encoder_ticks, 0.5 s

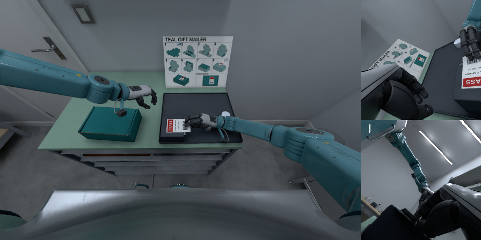R joints 52 30 -91 58 10 70 43, 421 -35 83, 0 90 -43, -1 43 90, 0, tips 15 42 124, 21 54 125, 4 54 125. L joints 117 40 -144 112 6 -12 99, 488 138 158, 14 -15 -98, -68 71 -21, 14, tips 15 -32 125, 21 -61 125, 4 -62 125. Torso joints 379. Base. Head 0 56. Camera 116 0 583, 56 0 -83, 0 -100 0
2638,2385,1011,2713,2157,2840,2533,0,15,42,124,21,54,125,4,54,125,3382,2508,409,3325,2113,1915,3170,14,15,-32,125,21,-61,125,4,-62,125,379,0,0,2048,2049,2687

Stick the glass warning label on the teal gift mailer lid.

2713,2534,995,2909,2185,2775,2572,0,16,51,120,20,48,122,4,51,124,3383,2509,409,3326,2113,1916,3170,14,15,-32,125,21,-62,125,4,-62,126,378,0,0,2048,2050,2686
